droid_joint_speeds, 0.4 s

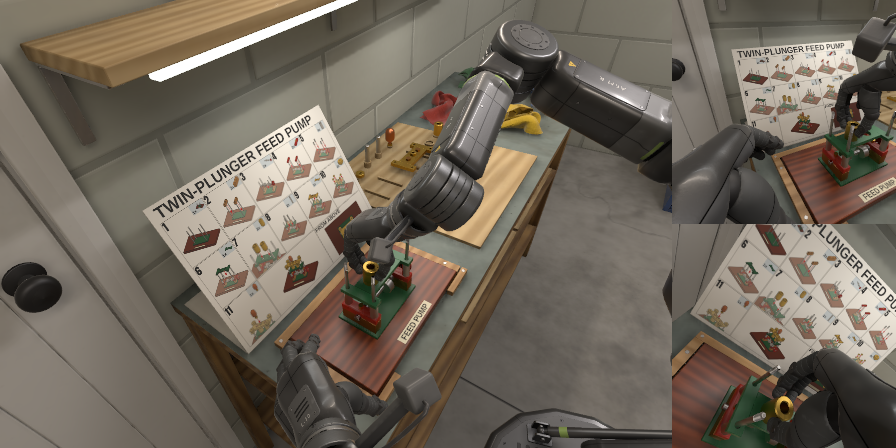R joints 121 19 -106 102 74 -90 106, 529 -57 132, 0 -2 -100, 91 -42 1, 19, tips 15 29 124, 24 63 125, 6 64 125, -10 43 56, -22 42 51. L joints 83 60 -67 106 105 -45 20, 519 139 152, -13 -60 -79, -89 43 -18, 96, tips 15 12 123, 21 -106 124, 4 -106 125, -13 -107 122, -28 -104 102. Torso joints 192. Base. Camera 426 362 610, 26 -71 -65, -96 -28 -8

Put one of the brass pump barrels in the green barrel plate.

[0.00, 0.00, 0.00, 0.00, 0.00, 0.00, 0.00, 0.72, -0.003, -0.036, 0.006, 0.002, 0.023, 0.004, -0.001, 0.025, 0.006, 0.000, 0.000, 0.000, 0.000, 0.000, 0.000, 0.00, 0.00, 0.00, 0.00, 0.00, 0.00, 0.00, 0.00, 0.000, 0.000, 0.000, 0.000, 0.000, 0.000, 0.000, 0.000, 0.000, 0.000, 0.000, 0.000, 0.000, 0.000, 0.000, 0.000, 0.000, 0.000, 0.000]
